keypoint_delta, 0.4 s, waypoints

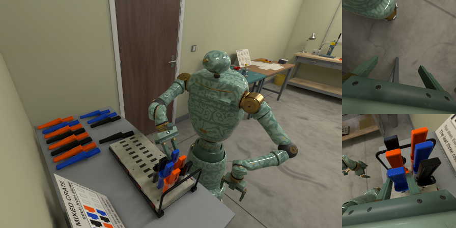R 42 555 597, 39 79 -47, -77 0 -64, 37. L 405 888 657, 0 100 0, 77 0 -64, 110. Base. Camera 1515, 3 49 87, 100 -6 0

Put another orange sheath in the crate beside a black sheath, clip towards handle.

R498501502511500510488500491 L500500500 B500500500
